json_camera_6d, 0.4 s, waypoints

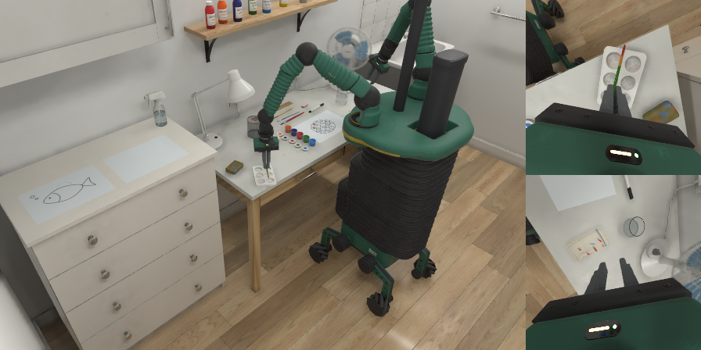R 607 -538 2376, -21 55 81, -54 -76 37, 29. L 16 -46 1972, 2 79 61, -99 8 -7, 4. Base. Camera 1230, -1 -79 -61
{"right": {"position": [0.607, -0.538, 2.376], "rotation": [-0.815, 0.362, -0.453, -0.541, -0.756, 0.369], "gripper": 0.029}, "left": {"position": [0.016, -0.046, 1.972], "rotation": [0.107, 0.609, -0.786, -0.994, 0.078, -0.075], "gripper": 0.004}, "base": [0.000, 0.000, 0.000]}

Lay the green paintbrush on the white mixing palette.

{"right": {"position": [0.608, -0.538, 2.376], "rotation": [-0.815, 0.361, -0.454, -0.541, -0.756, 0.370], "gripper": 0.029}, "left": {"position": [0.007, -0.017, 1.978], "rotation": [0.165, 0.604, -0.779, -0.986, 0.104, -0.128], "gripper": 0.001}, "base": [0.000, 0.000, 0.000]}
